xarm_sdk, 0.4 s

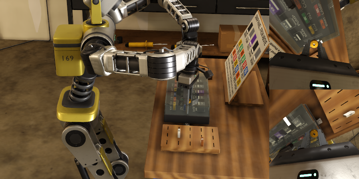R 396 -159 100, 0 0 -100, -45 -89 0, 25. L 433 120 101, 0 0 -100, -67 74 0, 25. Base. Camera 160 -1653 913, 2 89 -46, 100 -2 0
right.set_servo_cartesian([396.1, -159.2, 100.2, -179.7, 0.0, -26.9])
right.set_gripper_position(193)
left.set_servo_cartesian([433.2, 120.4, 100.8, -180.0, 0.1, -137.8])
left.set_gripper_position(192)
base.move(0.0, 0.0, 0.0)

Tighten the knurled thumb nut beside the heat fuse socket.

right.set_servo_cartesian([395.1, -159.7, 100.2, -179.7, 0.0, -65.2])
right.set_gripper_position(0)
left.set_servo_cartesian([433.2, 120.4, 100.8, -180.0, 0.0, -179.3])
left.set_gripper_position(0)
